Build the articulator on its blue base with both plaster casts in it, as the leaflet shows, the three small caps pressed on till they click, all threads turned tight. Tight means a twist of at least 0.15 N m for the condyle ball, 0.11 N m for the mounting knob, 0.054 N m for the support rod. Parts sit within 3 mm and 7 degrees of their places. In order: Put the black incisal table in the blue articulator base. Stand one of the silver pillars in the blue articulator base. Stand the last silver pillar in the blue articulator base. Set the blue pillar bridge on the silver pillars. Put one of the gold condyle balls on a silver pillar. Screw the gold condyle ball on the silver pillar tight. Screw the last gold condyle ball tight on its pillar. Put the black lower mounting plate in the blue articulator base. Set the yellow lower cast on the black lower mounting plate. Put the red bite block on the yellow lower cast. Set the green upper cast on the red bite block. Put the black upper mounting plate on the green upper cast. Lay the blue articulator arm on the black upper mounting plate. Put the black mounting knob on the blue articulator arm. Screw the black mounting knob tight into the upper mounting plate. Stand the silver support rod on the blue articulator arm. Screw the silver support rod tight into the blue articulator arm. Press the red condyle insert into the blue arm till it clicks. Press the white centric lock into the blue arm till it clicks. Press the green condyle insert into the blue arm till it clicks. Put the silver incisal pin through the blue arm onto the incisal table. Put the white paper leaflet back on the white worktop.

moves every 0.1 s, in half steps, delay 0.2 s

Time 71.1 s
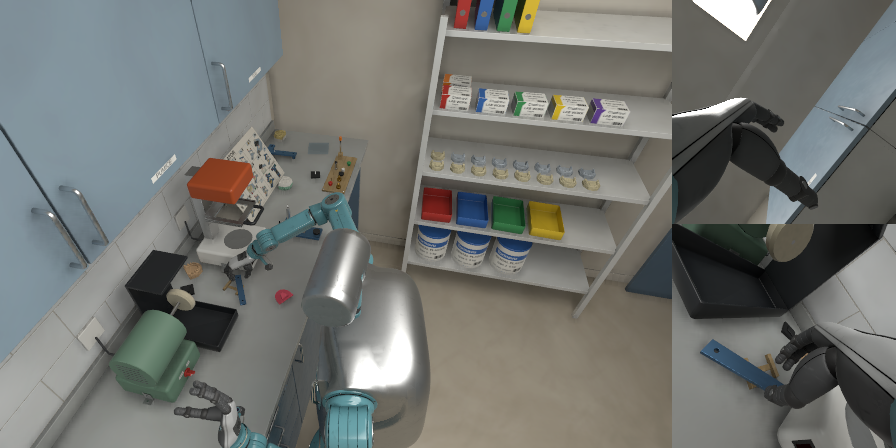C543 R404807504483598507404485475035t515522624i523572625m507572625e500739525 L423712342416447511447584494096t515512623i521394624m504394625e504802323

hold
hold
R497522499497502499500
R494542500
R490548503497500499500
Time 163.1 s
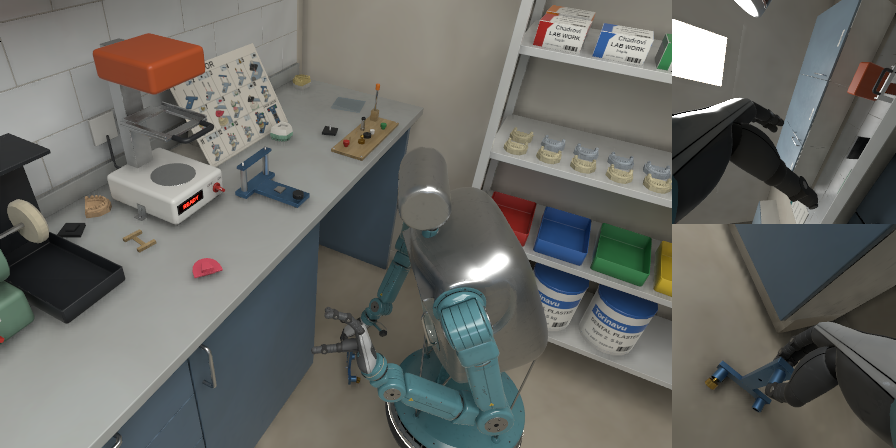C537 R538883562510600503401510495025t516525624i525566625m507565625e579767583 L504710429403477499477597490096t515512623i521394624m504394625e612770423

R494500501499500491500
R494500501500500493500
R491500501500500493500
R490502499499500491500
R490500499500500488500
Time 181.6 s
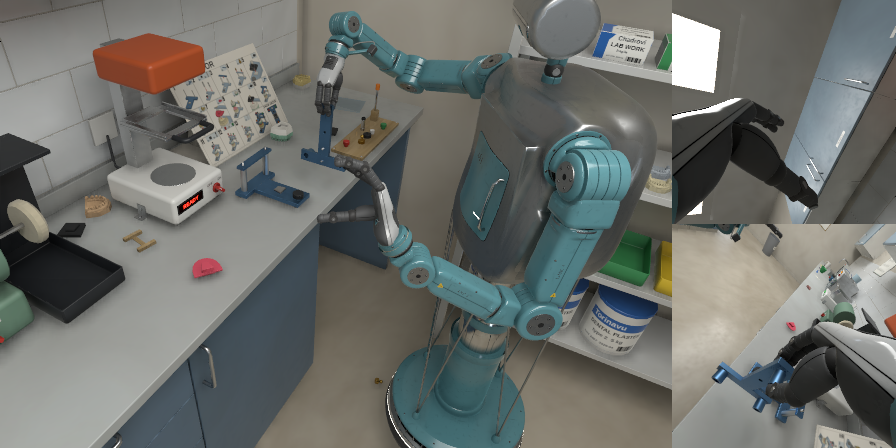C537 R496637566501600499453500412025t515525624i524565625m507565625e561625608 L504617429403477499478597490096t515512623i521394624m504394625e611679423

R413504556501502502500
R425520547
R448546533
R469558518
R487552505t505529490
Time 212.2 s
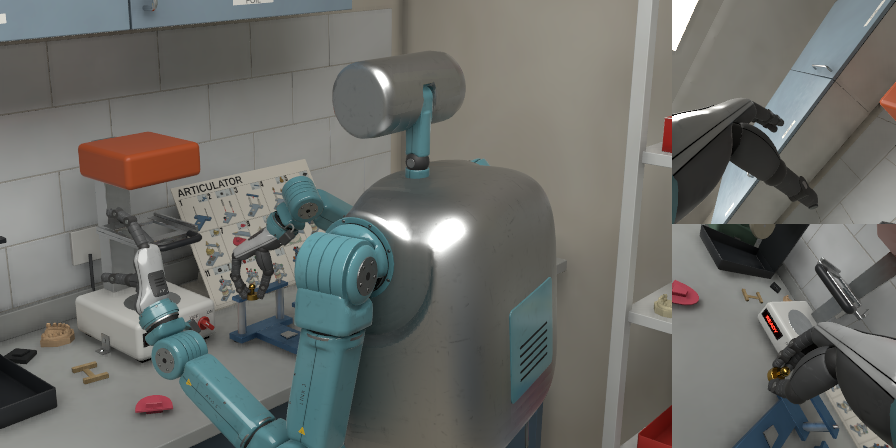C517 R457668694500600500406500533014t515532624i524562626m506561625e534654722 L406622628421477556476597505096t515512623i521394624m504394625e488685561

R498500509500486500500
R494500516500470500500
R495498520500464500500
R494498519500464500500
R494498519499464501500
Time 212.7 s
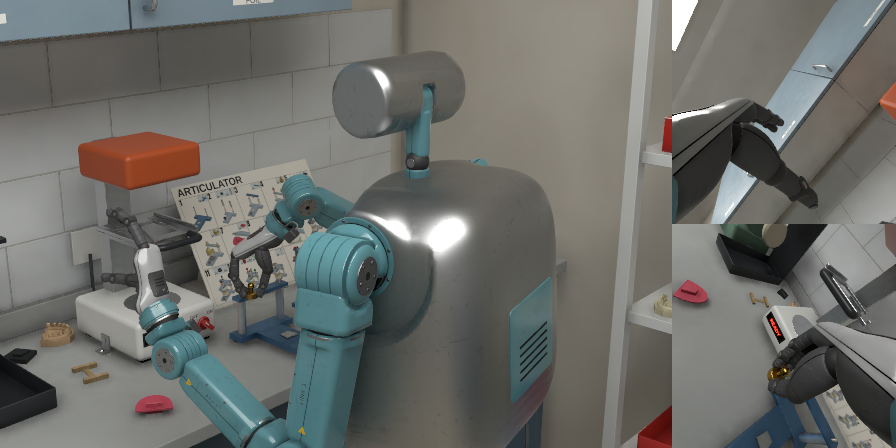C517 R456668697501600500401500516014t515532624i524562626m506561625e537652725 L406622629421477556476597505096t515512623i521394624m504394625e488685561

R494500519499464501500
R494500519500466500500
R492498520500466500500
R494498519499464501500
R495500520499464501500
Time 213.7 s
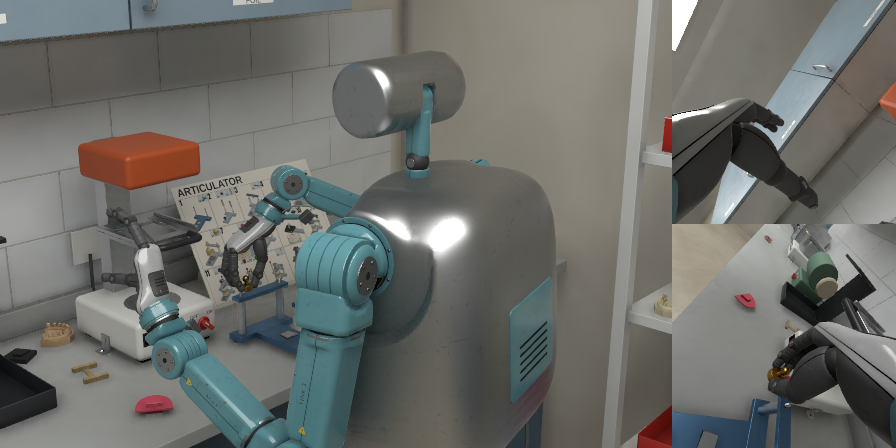C517 R453668707500600500413500451014t515532624i524562626m506561625e538646729 L406622628421477556476597505096t515512623i521394624m504394625e488685561

R494498519500464500500
R494500519501464499500
R494500519501464499500
R494500519500464500500
R494500519500466500500
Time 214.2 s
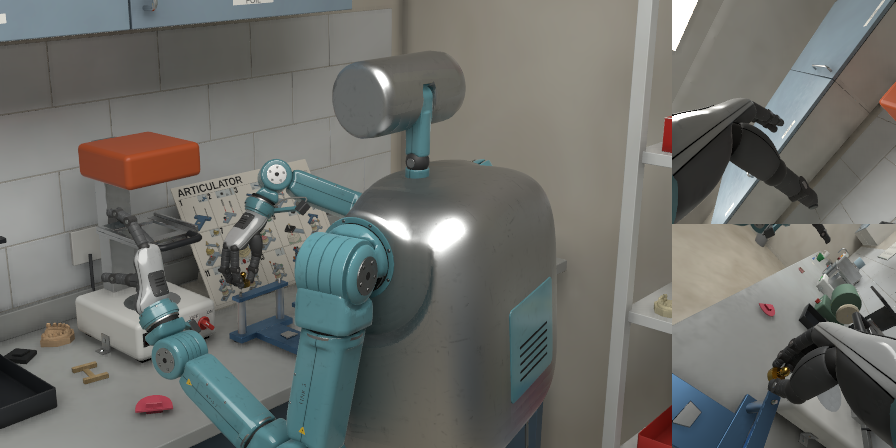C517 R451668712500600500434500425014t515532624i524562626m506561625e531642729 L406622628421477556476597505096t515512623i521394624m504394625e488685561

R494500519503466500500
R494500519503466500500
R493498523500474500500
R493498523500484500500
R496500516500492500500
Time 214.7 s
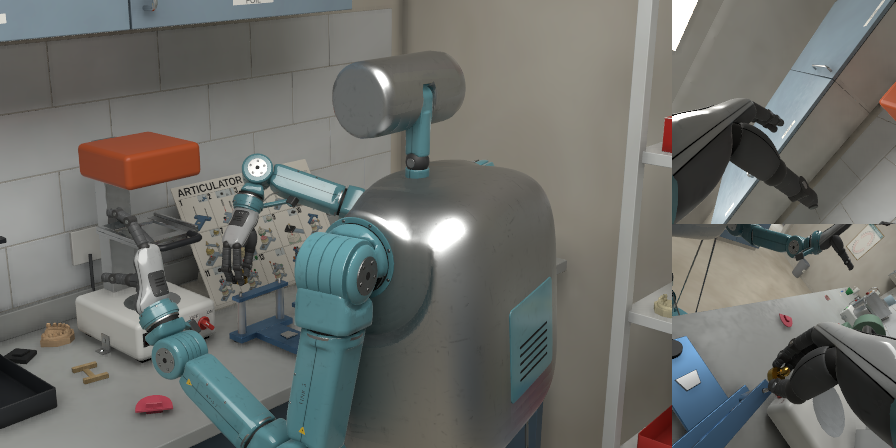C517 R449668718500600500459500409014t515532624i524562626m506561625e522636726 L406622628421477556476597505096t515512623i521394624m504394625e488685561

R499500507
hold
hold
R499512499500500503500
R500524500499500504500
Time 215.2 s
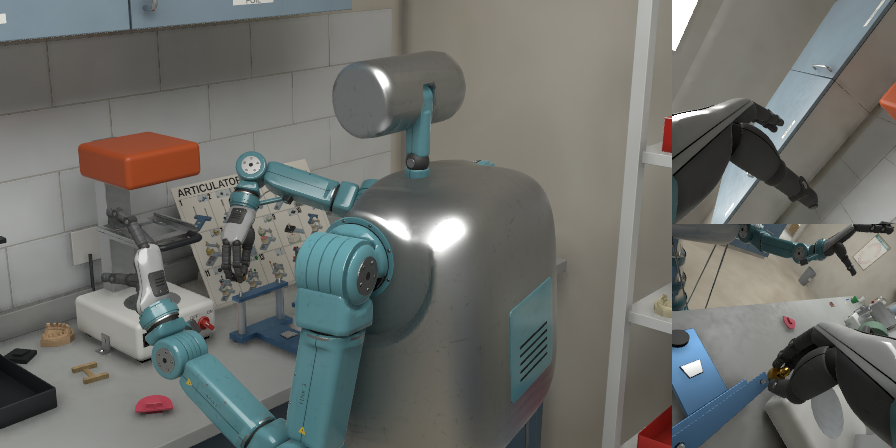C517 R448668720500600500463500407014t515532624i524562626m506561625e520634725 L406622628421477556476597505096t515512623i521394624m504394625e488685561

R500526500497500506500
R500522500
R500514500499500501500
R500504500
hold
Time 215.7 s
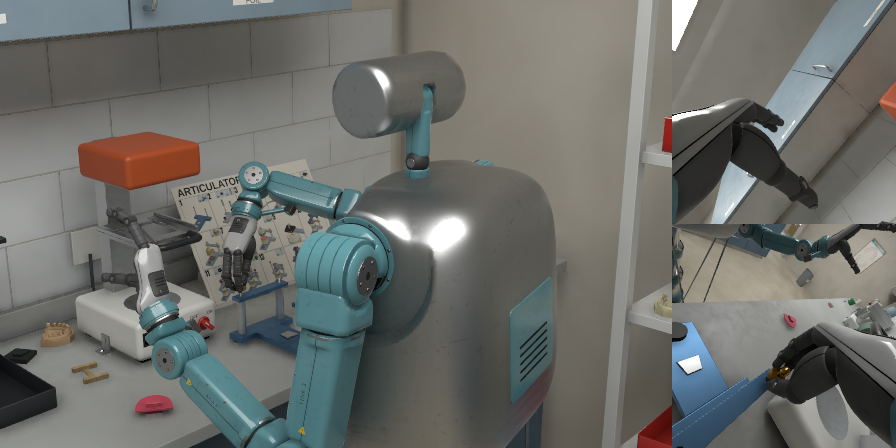C517 R448674720497600498463497407014t515532624i524562626m506561625e522637725 L406622628421477556476597505096t515512623i521394624m504394625e488685561

hold
R501502499500500503500
R501502499502500504500
R503504500
R501508501
R500510500
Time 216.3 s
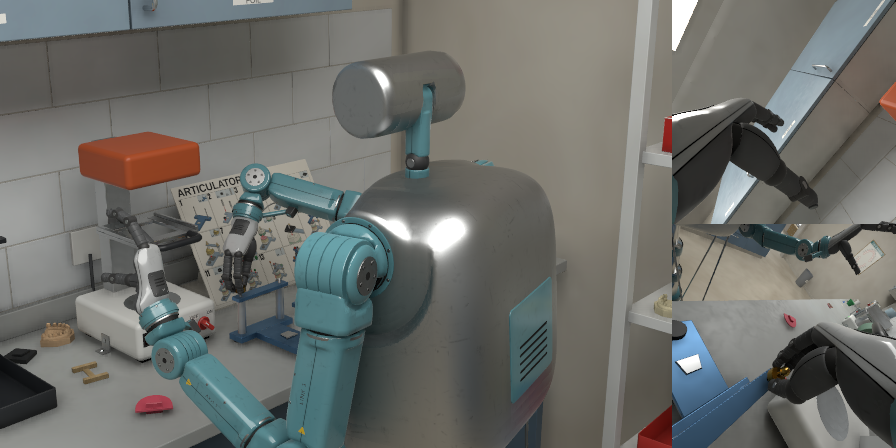C517 R448674719495600499463497407014t515532624i524562626m506561625e523638725 L406622628421477556476597505096t515512623i521394624m504394625e488685561

R499508499
hold
hold
R500502500501500496500t503523491i498484494m500489495
R499500499501500493500t502518494i498486495m500492496
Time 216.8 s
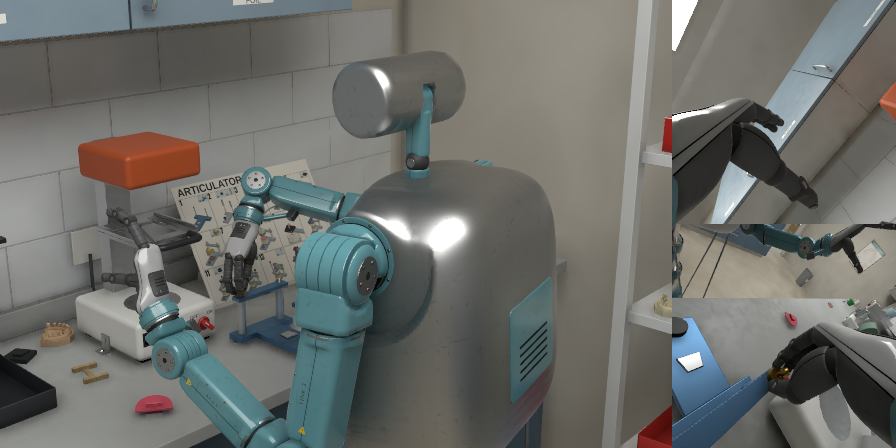C517 R448676719495600499463497407015t515531624i523561626m506560625e523639725 L406622628421477556476597505096t515512623i521394624m504394625e488685561

R499500499502500491500t501514496i498488496m500493497
R500500500503502494500t501512497i497490497m500495498
Rt501510498i498492498m500496499
R501502501501504499500t501509498i498493498m500497499
R501502501501510499500
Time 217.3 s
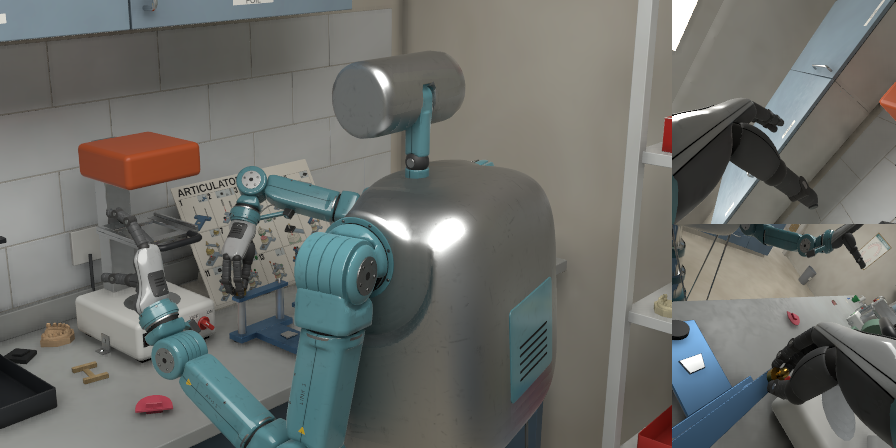C517 R448676719499600500462500407016t515530624i524560626m506560625e521638724 L406622628421477556476597505096t515512623i521394624m504394625e488685561

R501502501500522500500t501507498i498494498m500498499
R501502501500554500500t502506498i498495498
R501502501500588500500
R504502501500604500500t503509498i499494498e583532522
R504502501500606500500t502511498i499493498m500496499
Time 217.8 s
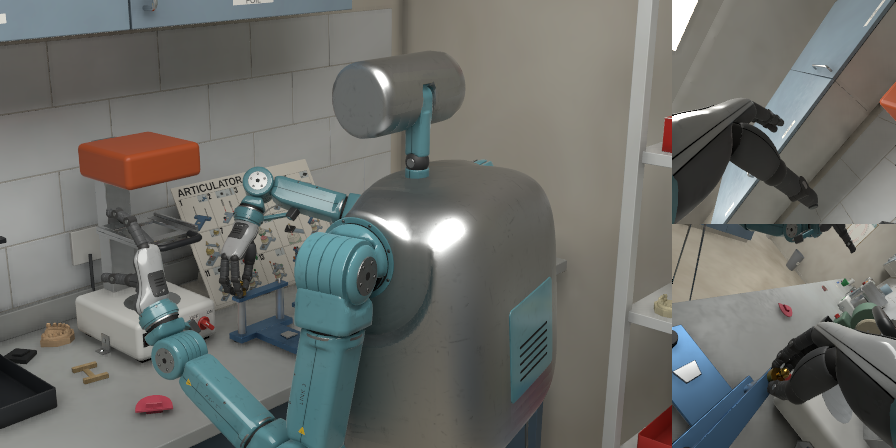C517 R448676719500600501436501423016t514529624i524561626m506561625e531643727 L406622628421477556476597505096t515512623i521394624m504394625e488685561

R504502498500604500500
R504502498499604501500i498492497m500494498
R503502497499606501500
R503502497500606500500t503508498m500494498
R503502497500606500500
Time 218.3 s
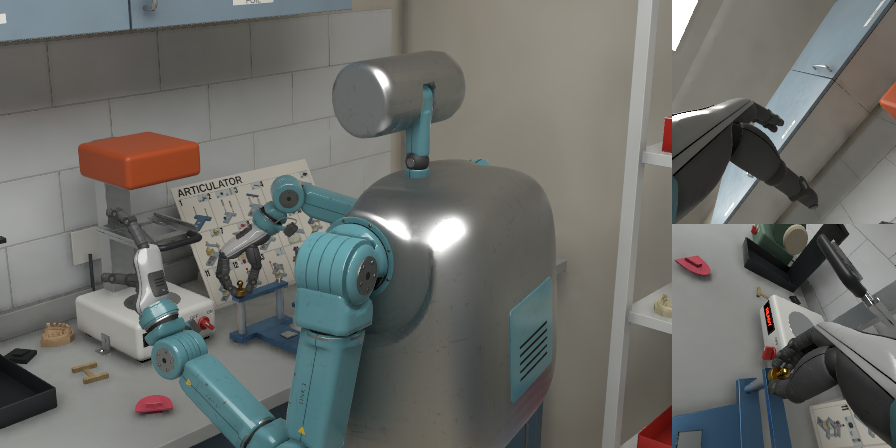C517 R449676719500600500400500509015t515531624i525562626m506562625e540649728 L406622628421477556476597505096t515512623i521394624m504394625e488685561

R501502496500600500500
R503500494500564500500
hold
R503502497501504499500
hold
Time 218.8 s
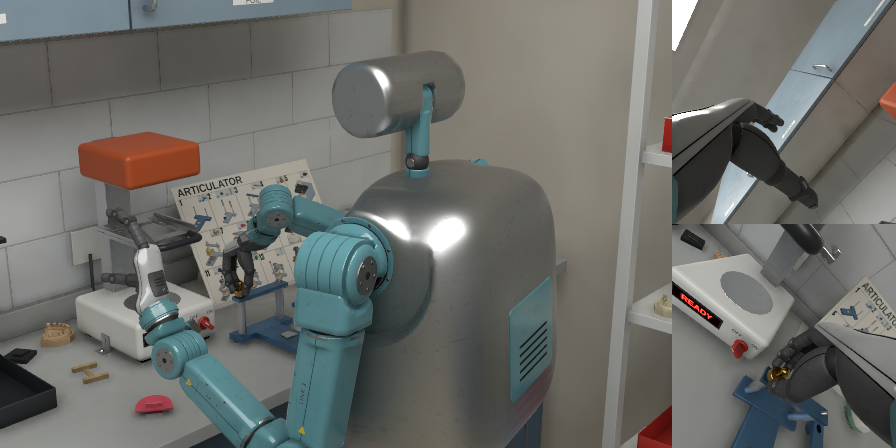C517 R449676719499600500435500576016t516531624i525562626m506561625e531654720 L406622628420477556476597505096t515512623i521394624m504394625e488685561

hold
R501502499t501506498i498493498m500496498
R501500499499498499500t500502500i499498500m500499500
R501500499499492499500t500499500i500501500m500501500
R501498499500486500500t500499500i500501500m500501500
R501496499500476500500t500498500i500502500m500502500
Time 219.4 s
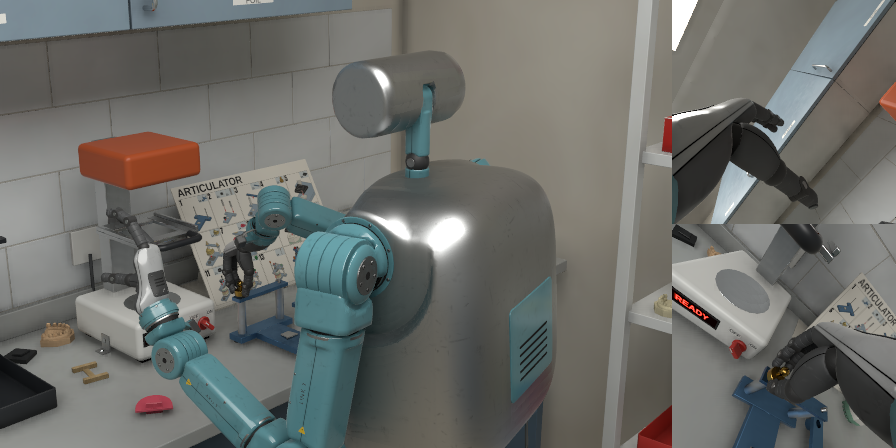C517 R449676719500600500435500576017t516530625i525563626m506562626e531653721 L406622628421477556476597505096t515512623i521394624m504394625e488685561

R500494500500464500500t500497500m500502500
R500496500500442500500t500495500i500505499m500506500
R500498500500422500500i499505499m500506499
R500498503499412499500i499503500
R500500503499410499500t499499500i499501500m501501500
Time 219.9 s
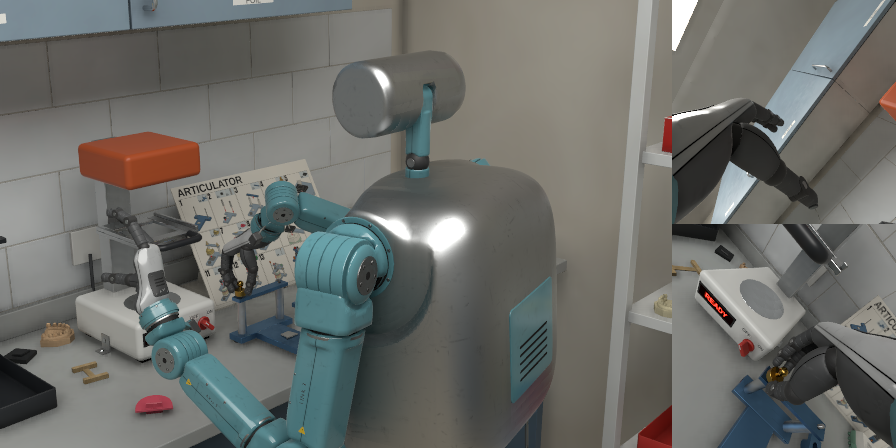C517 R449675719500600501411500546026t516526625i525567625m506567626e538651726 L406622628421477556476597505096t515512623i521394624m504394625e488685561

R497500503499410501500
R497498503499410501500
R499498501499410501500
R499500501499410501500
R499500501500410500500
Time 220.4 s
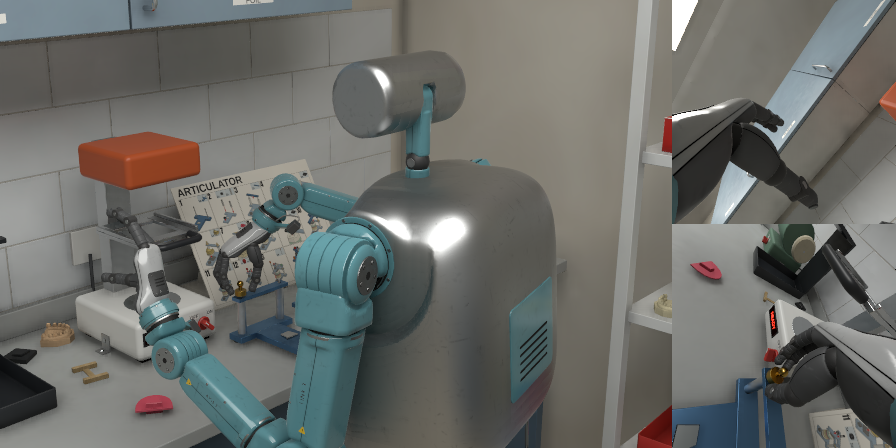C517 R449675719500600500406501465030t515524625i524569625m507570625e538644730 L406622628421477556476597505096t515512623i521394624m504394625e488685561

R499500499500412500500
R499500499500430500500
R499502499500454500500
R500504500500472500500
R500504500501486499500
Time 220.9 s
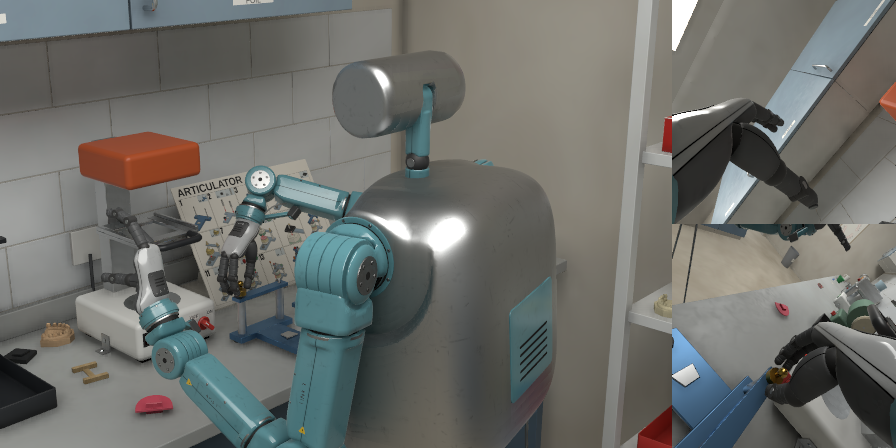C517 R448675719500600499454499411030t515524625i524569625m507570625e523637725 L406622628420477556476597505096t515512623i521394624m504394625e488685561

R500502500
R500502500501498501500
hold
R500500500500500500500
Rt500504500i500497500m500497500
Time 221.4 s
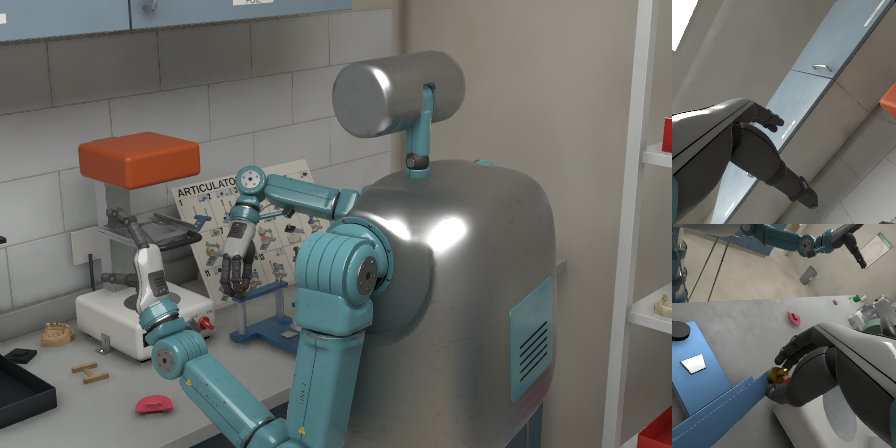C517 R448676719500600500463500407030t515524625i524569625m507570625e521637725 L406622628421477556476597505096t515512623i521394624m504394625e488685561

Rt500506500i500495500m500495500
R500500500500502500500t500506500i500495500m500495500
Rt500505500i500495500m500495500
R500500500501502499500t500502500i500499500m500499500
R500500500501504499500t501505498i500499499m500499499
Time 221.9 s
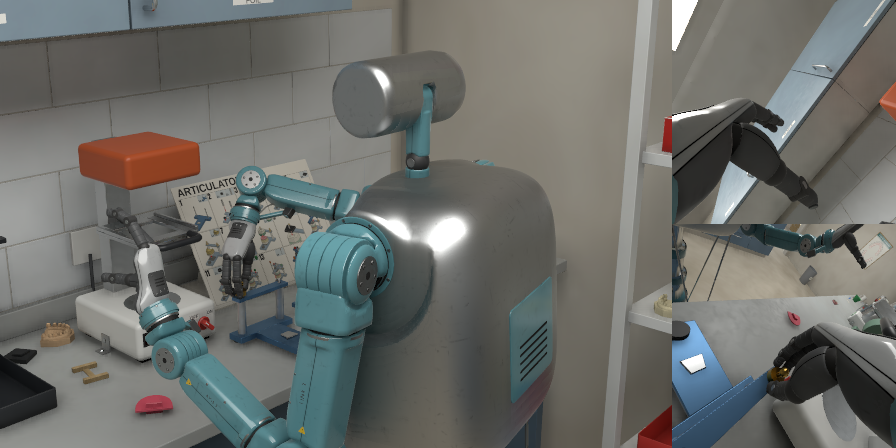C517 R448676719500600500463500407020t515529625i524564625m507564625e521637725 L406622628421477556476597505096t515512623i521394624m504394625e488685561

R500502500500506500500t501509497i499497499m499497498
R500500500499510501500
R500500500500522500500t501509498i499496499m500496499
R500500500500554500500
R501500499500586500500t501509498i500495499
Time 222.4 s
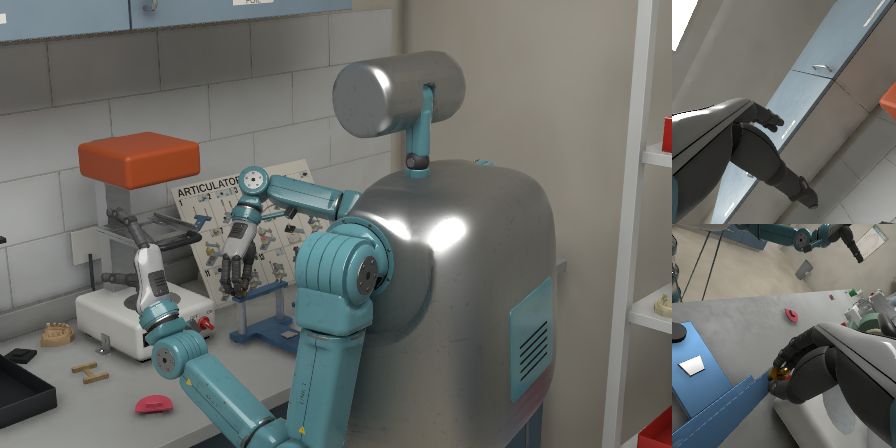C517 R448676719500600500453500411018t515531624i523564625m506563625e524638726 L406622628421477556476597505096t515512623i521394624m504394625e488685561

R501500499500602500500t501510497
R501500499500606500500
R501500499500606500500
R499500499499604501500
R499500499499604501500
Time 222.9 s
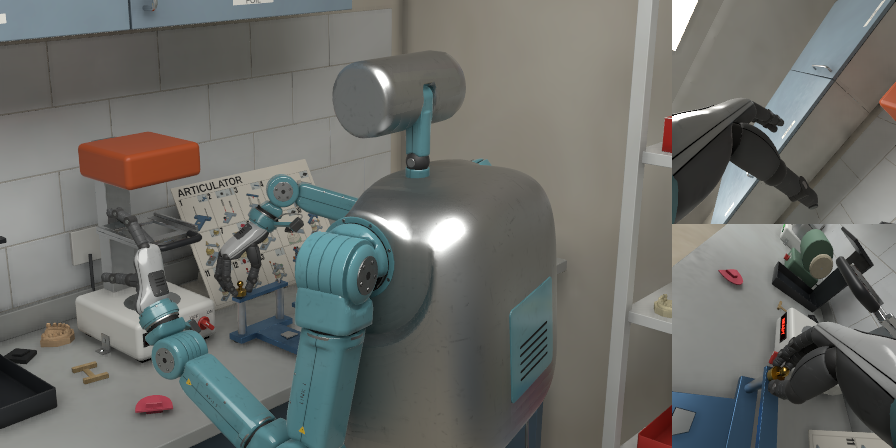C517 R449676719501600501402501482017t514531624i524563625m507563625e540646730 L406622628421477556476597505096t515512623i521394624m504394625e488685561

R499500499500606500500
R499500499500606500500
R499500499501600499500
R499500499501564499500
Rt503510498
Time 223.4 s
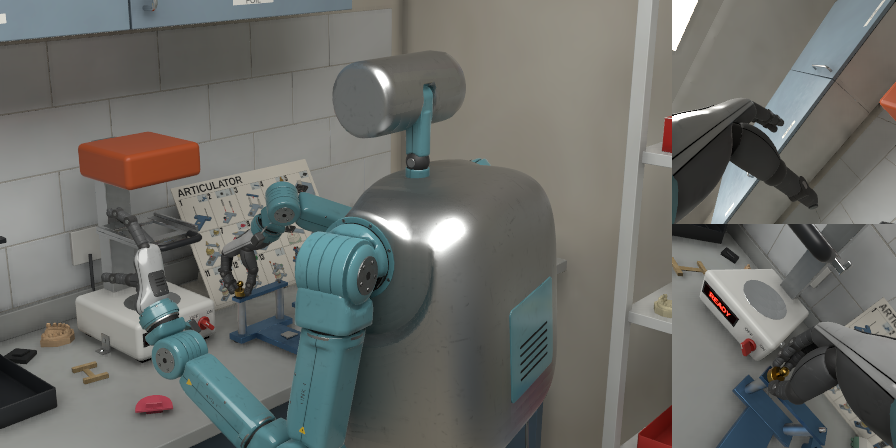C517 R449676719500600500428500570017t514530624i524563625m507563625e532652723 L406622628421477556476597505096t515512623i521394624m504394625e488685561

hold
hold
Rt502508498i499497499m500497499
R499500501500498500500t501503500i500499500m500499500
R499498501500494500500t500499500i500501500m500501500
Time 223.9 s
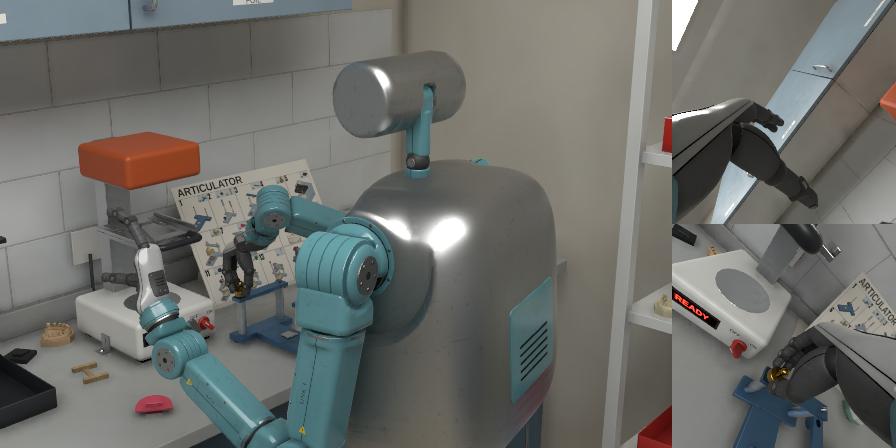C517 R448676719500600500436500577017t514530624i524563625m507563625e530652721 L406622628421477556476597505096t515512623i521394624m504394625e488685561

R500496500500488500500t500499500m500502500
R500494500500476500500t500499500i500502500m500502500
R500496500500464500500t500498500i500503500m500503500
R500498500499442499500t500496500i500504500m500504500
R501500501499422499500i500504500
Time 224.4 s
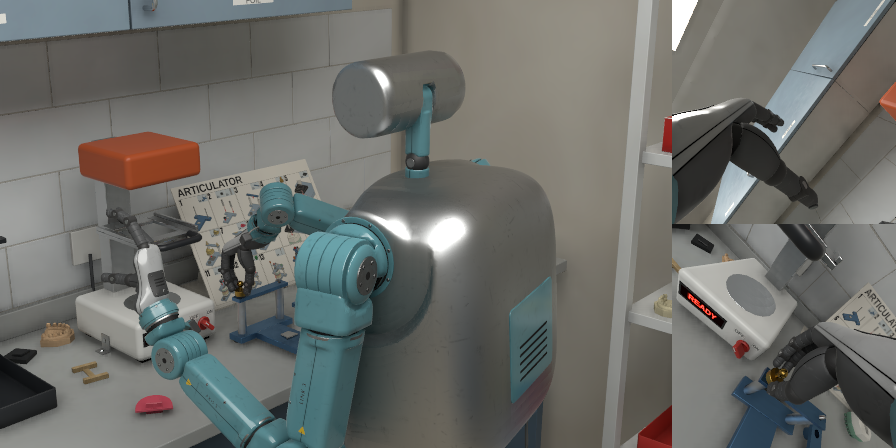C517 R448675719500600500423500564022t514528625i524565625m507565625e533651723 L406622628421477556476597505096t515512623i521394624m504394625e488685561

R501500501500412500500t501498500
R501500501499410501500
R500500503497410500500
R499500501497410500500
R499500501499410501500
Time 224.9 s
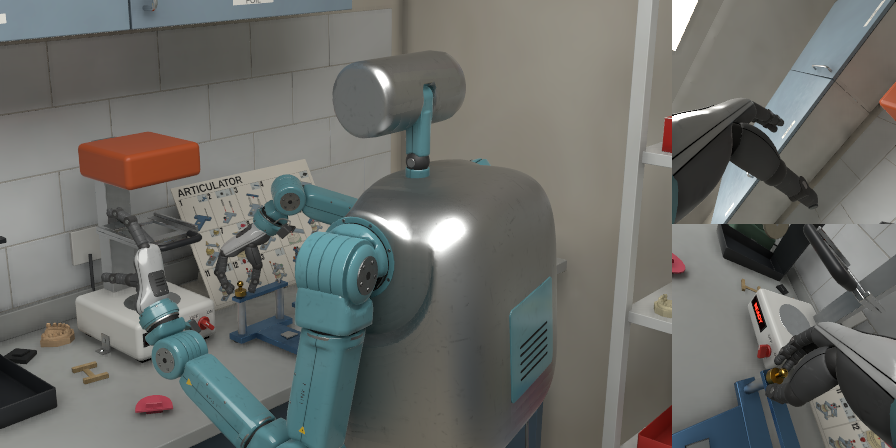C517 R449675719501600501400501490029t515525625i524569625m507569625e540646730 L406622628421477556476597505096t515512623i521394624m504394625e488685561

R500498500499408501500
R500498500500408500500
R499500499500414500500
R499502499500432500500
R500502500500452500500
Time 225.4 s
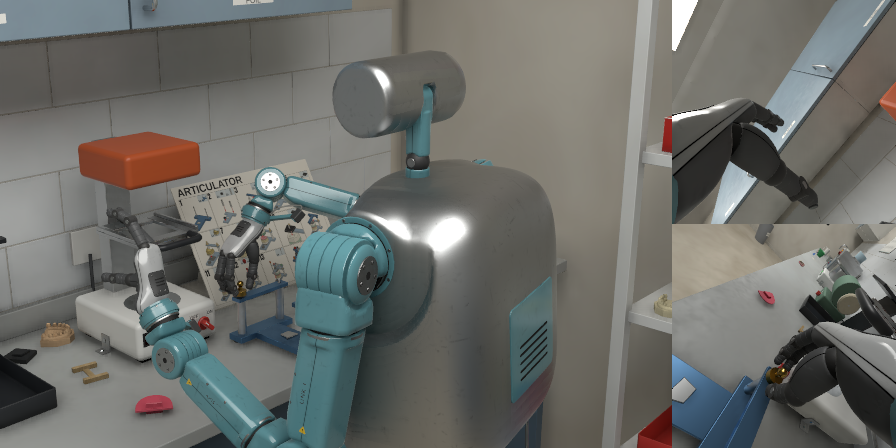C517 R448675719500600500440500420029t515525625i524569625m507569625e528639728 L406622628420477556476597505096t515512623i521394624m504394625e488685561

R501502501500472500500
R500504500500486500500
hold
hold
hold
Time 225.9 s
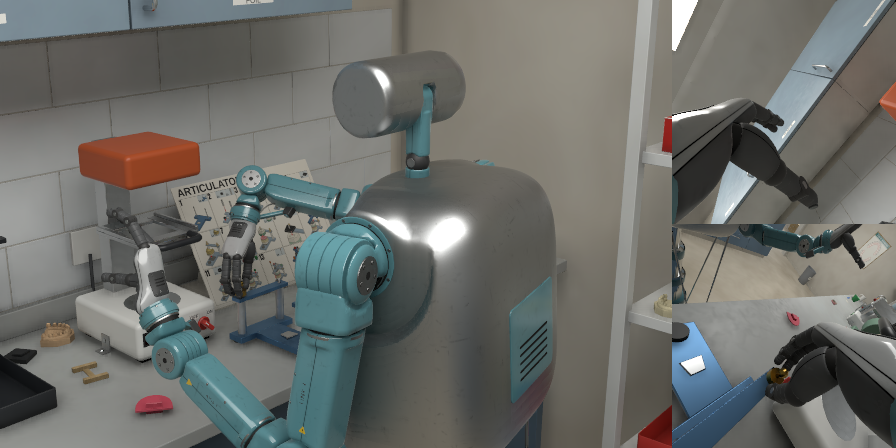C517 R448675719500600499463499407029t515525625i524569625m507569625e521636725 L406622628421477556476597505096t515512623i521394624m504394625e488685561

R501502501503500500500t500507500i500495500m500495500
R501504501
Rt500507500i499494500m500495500
R500502500t500502499i499499500m500499500
R500502500500502500500t501505498i499499499m500498499
R500502500500506500500t501509497i500497499m499496498
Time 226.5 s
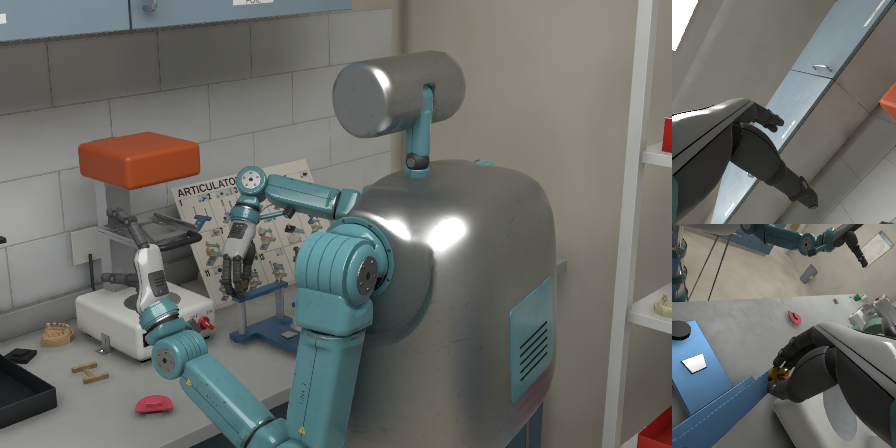C517 R448676719500600501463501407019t515530625i524564626m507565626e521636725 L406622628421477556476597505096t515512623i521394624m504394625e488685561

R500500500500512500500t501508498i500498499m499497499
R500500500500522500500
R500500500500554500500m500497499
R500500500500586500500t501506499i499497500
R500500500501602501500
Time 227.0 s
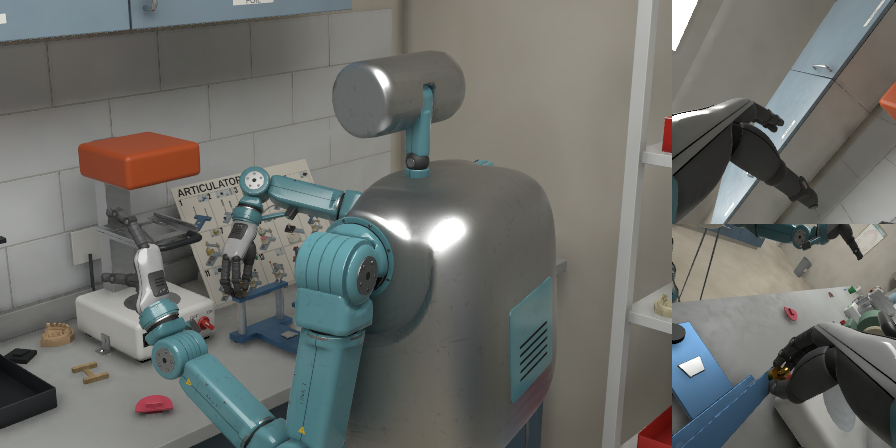C517 R448676719501600501449501414017t515531624i524564625m506564625e527640727 L406622628421477556476597505096t515512623i521394624m504394625e488685561

R500500500500604503500t501507498i499496499m500497499
R500502500499604501500t501509497m500496498
R500502500499606501500
R499500499499606501500i499496499
R499500499500606500500
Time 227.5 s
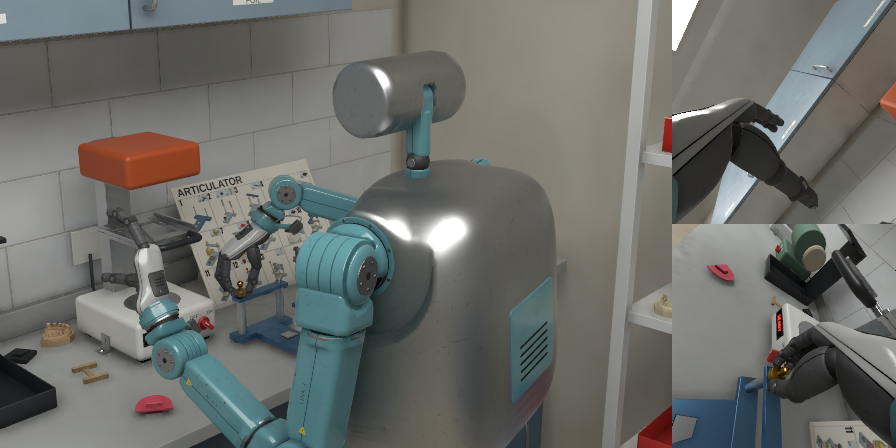C517 R449676719501600501401501490017t515532624i524564625m506564625e541647730 L406622628421477556476597505096t515512623i521394624m504394625e488685561

R497500500501606501500
R499500501501600501500
R499498501501562501500
R499498501501522499500e481496494
hold
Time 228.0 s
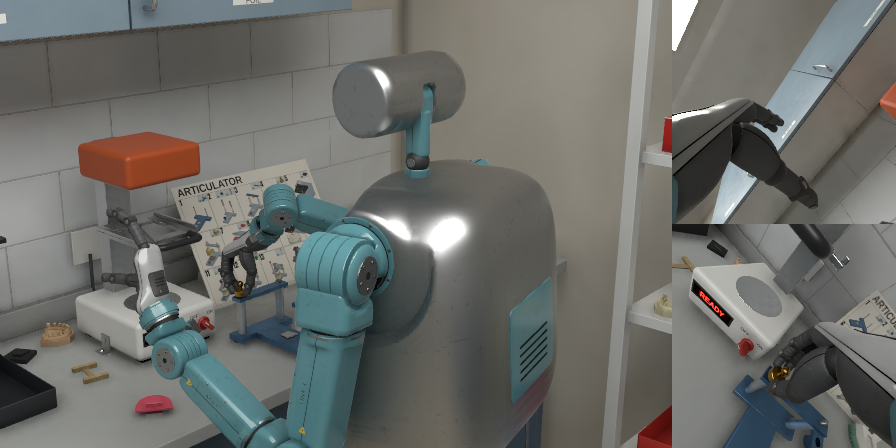C517 R448676719500600500432500573017t514532624i524564625m506564625e531652722 L406622628420477556476597505096t515512623i521394624m504394625e488685561

Rt501506499i500497499m500498499
R501500501500500500500
Rt501505499i500498499
Rt500502500i499499500m500499500
R500500500500498500500t500499500i499500500m500501500
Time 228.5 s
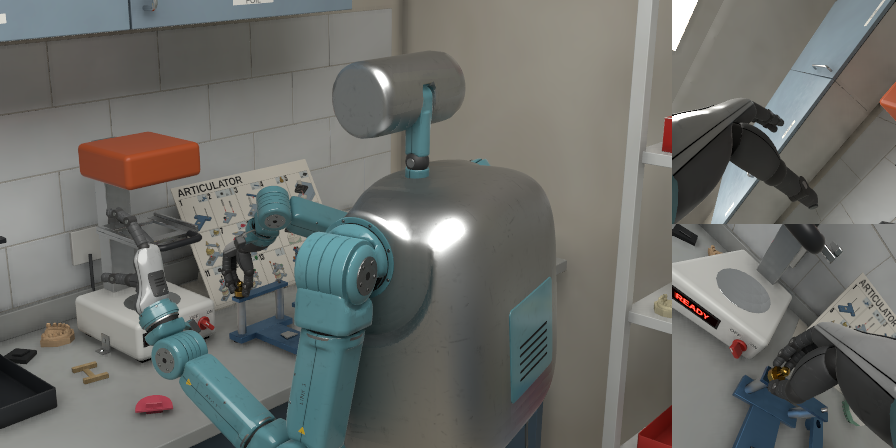C517 R449676719500600501435499576017t514531624i524564625m506564624e531652722 L406622628421477556476597505096t515512623i521394624m504394625e488685561

R500498500500494500500i499501500
R500496500500488500500t500498500i500502500m500502500
R500494500500476500500t500498500i500503500m500503500
R500494500500464500500t500497500i500503500m500503500
R501498501499442499500
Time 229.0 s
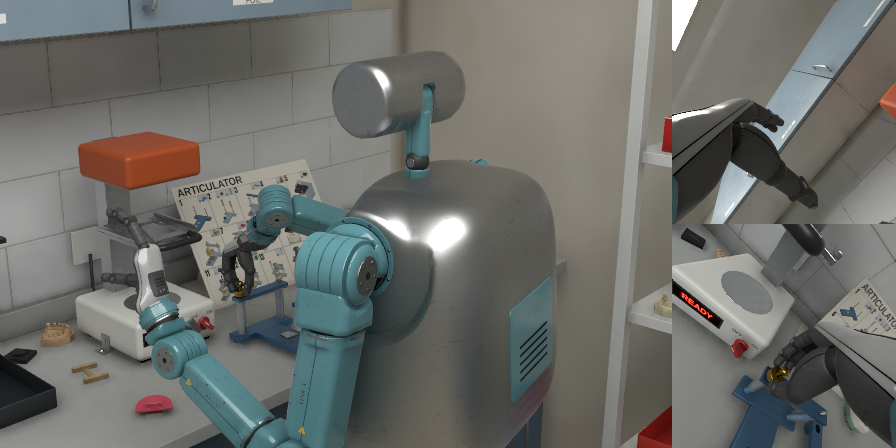C517 R448675719500600501428499569023t514529624i524566625m506566625e532651723 L406622628421477556476597505096t515512623i521394624m504394625e488685561

R500500500499420499500t500497500
R500500500500412500500t501498500m500501500
R500498500499410501500
R499498501497410500500
R499500501499410499500
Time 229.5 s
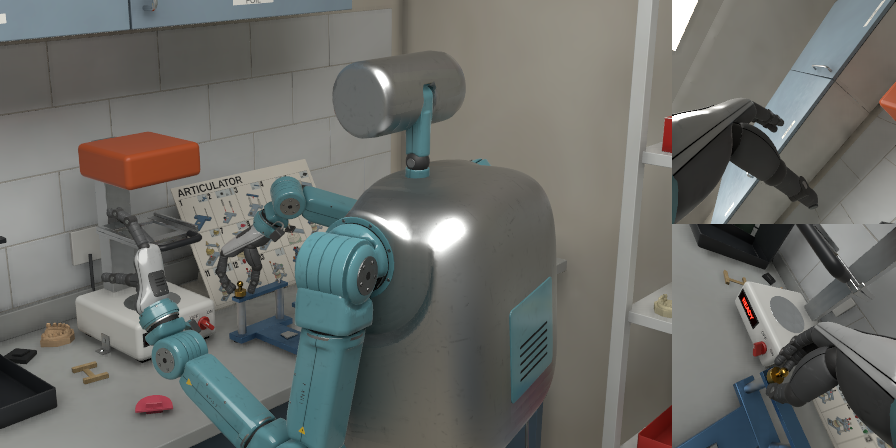C517 R449675719501600501400501506028t515525624i524569625m506569625e541646730 L406622628421477556476597505096t515512623i521394624m504394625e488685561

R499500501500410500500
R500500500499410501500
R500500500497410500500
R500500500500412500500
R499500499500430500500
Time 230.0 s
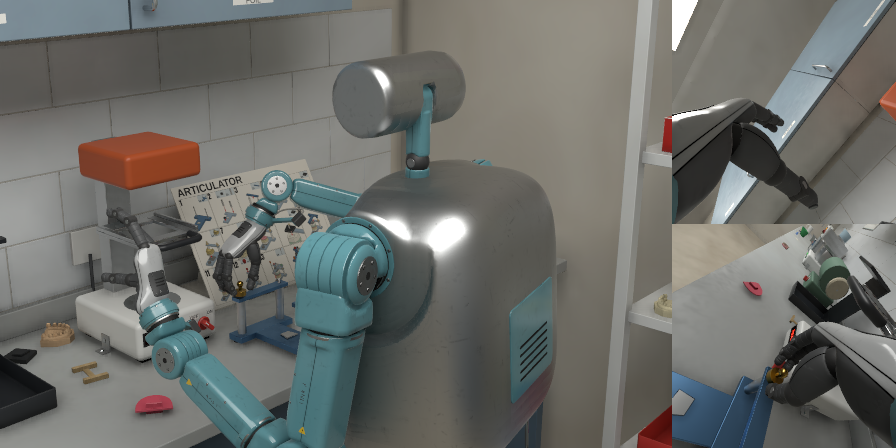C517 R449675719500600500429500430028t515525624i524569625m506569625e532640729 L406622628421477556476597505096t515512623i521394624m504394625e488685561

R500502500500454500500
R501504501501474499500
R500504500503486500500
hold
R500502500500498500500
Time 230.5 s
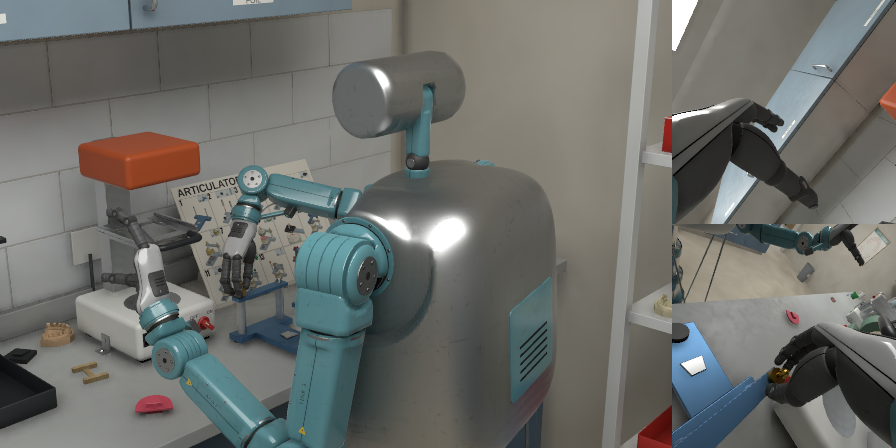C517 R448675719500600500462500407028t515525624i524569625m506569625e522636725 L406622628421477556476597505096t515512623i521394624m504394625e488685561

hold
hold
Rt500503500i500497500m500498501
R499502501500502500500t500505500i500495500m500496501
Rt500505500m500496500
R500502500500502500500t500505500i500495500m500494500
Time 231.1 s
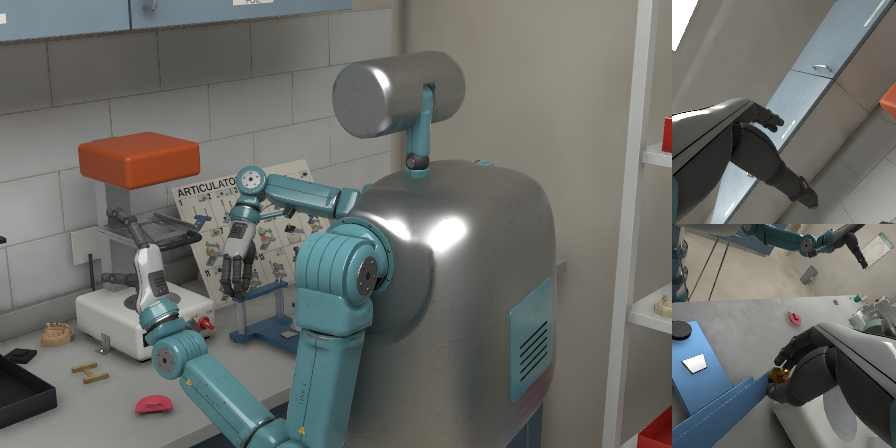C517 R448676719500600500463500407024t515528624i524566625m506567626e521636725 L406622628421477556476597505096t515512623i521394624m504394625e488685561

R500500500500504500500t500501500i500499500m500499500
R500500500500506500500t500505498i500498499m500498499
R500500500500510500500t501509497i499497499m500497498
R500500500500520500500t501510497i499496499
R500500500500554500500t501510498i499495499m500496499
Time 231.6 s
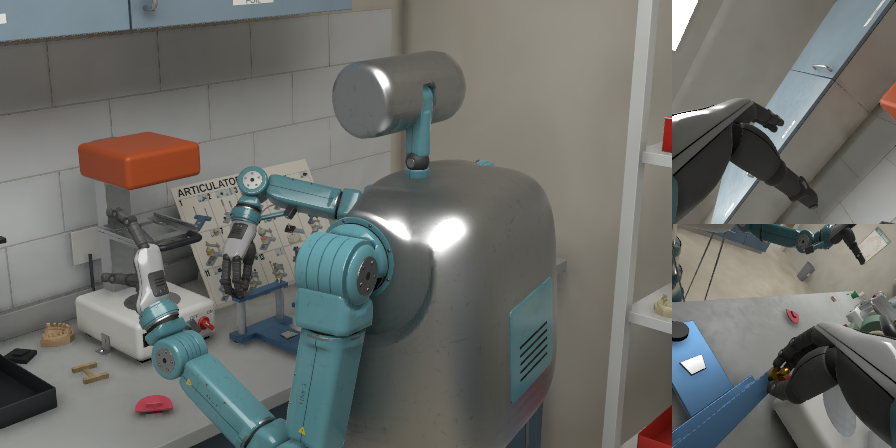C517 R448676719500600500458500409018t515530624i524563625m506563625e523637726 L406622628421477556476597505096t515512623i521394624m504394625e488685561

R500500500500588500500
R501500499500602500500
R501500499499604501500m500496498
R499502499499604501500
R499502499500604500500
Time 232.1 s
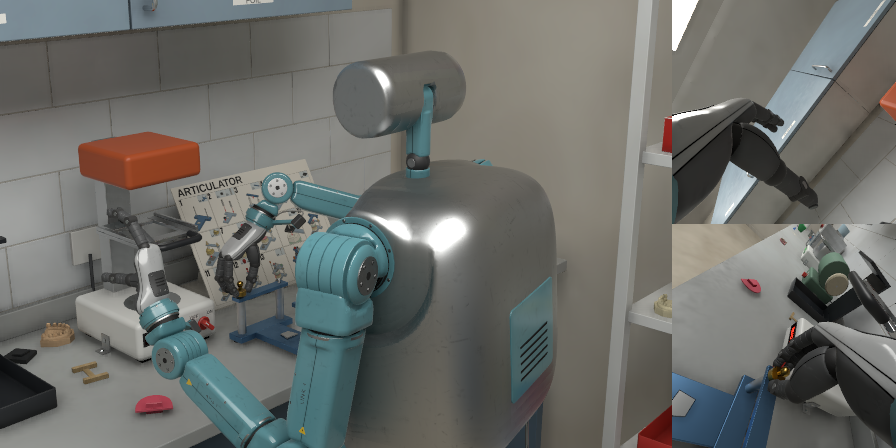C517 R449676719501600501407501462017t515531624i524563625m506563625e539644731 L406622628421477556476597505096t515512623i521394624m504394625e488685561

R500500500500606500500
R500500500499606501500
R500500500501606501500
R499500501501600501500
R499500501500564500500e456506476
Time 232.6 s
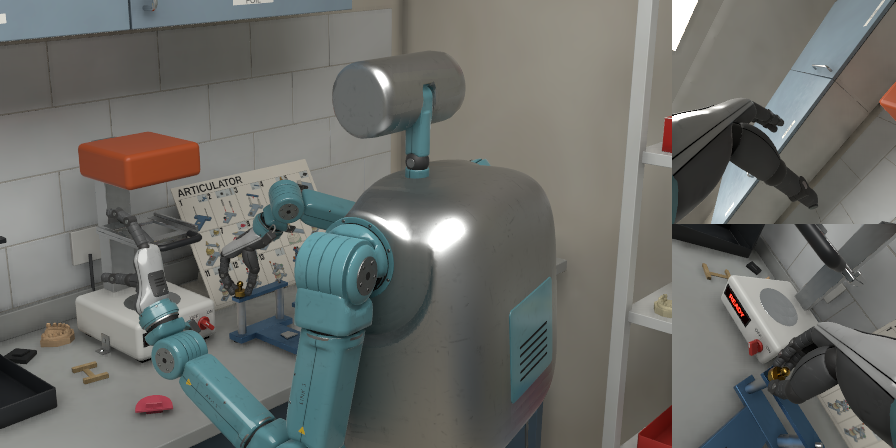C517 R449676719500600500417500556017t514531624i524563625m506563625e536649726 L406622628421477556476597505096t515512623i521394624m504394625e488685561

R500500500
Rt503509497
R500500500501500499500
hold
hold
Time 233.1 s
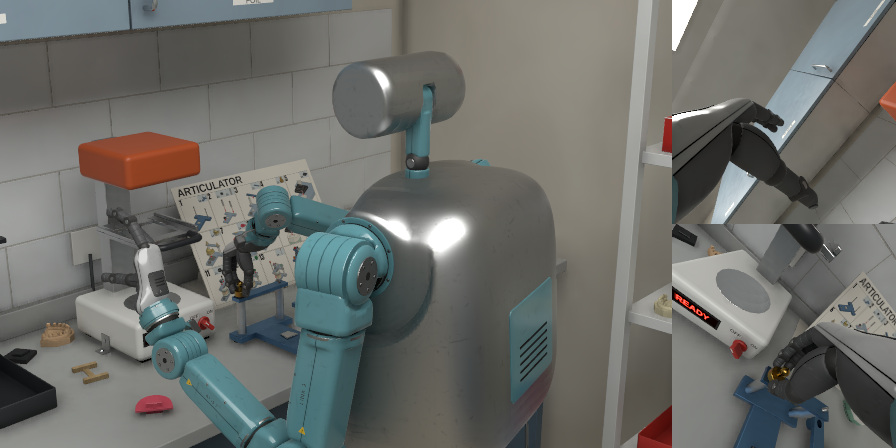C517 R448676719500600500436500577018t515531624i524563625m506563625e531650723 L406622628421477556476597505096t515512623i521394624m504394625e488685561

Rt501507499i500496499m500497499
R500498500500498500500t500502500i500499500m500499500
R500498500500492500500t500499500i500501500m500501500
R500496500500486500500i500501500m500501500
R500494500500478500500t500499500i500502500m500502500
R500494500500464500500t500498500i500502500m500503500
